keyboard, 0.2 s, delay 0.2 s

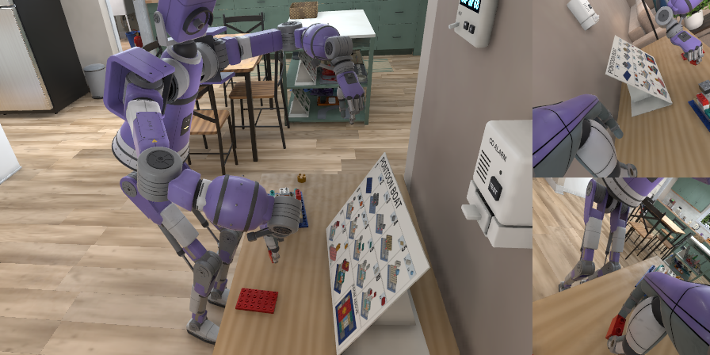R -33 711 771, 4 100 0, -29 2 96, 15, tips 15 25 124, 15 66 125, 7 45 63, -10 42 57. L 226 498 1150, 1 100 0, -29 0 96, 26, tips 15 -18 124, 15 -75 125, 7 -44 74, -10 -40 66. Base. Camera 761, -4 52 85, 100 7 0

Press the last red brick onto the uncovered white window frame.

R> d3 r27 w34 e4 l1 x15
